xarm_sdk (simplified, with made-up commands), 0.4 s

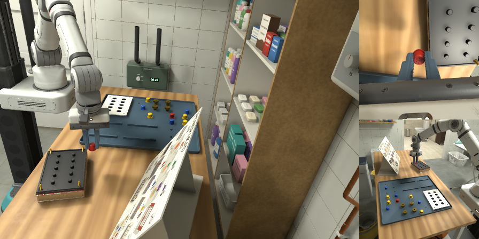R 411 -517 101, 0 0 -100, -97 -25 0, 19. Base. Camera 643 -1196 614, 4 86 -50, 99 1 10
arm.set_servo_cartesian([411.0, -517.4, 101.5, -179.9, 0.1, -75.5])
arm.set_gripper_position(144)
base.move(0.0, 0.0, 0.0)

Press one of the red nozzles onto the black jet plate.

arm.set_servo_cartesian([360.4, -563.7, 95.4, -180.1, 0.0, -75.6])
arm.set_gripper_position(78)
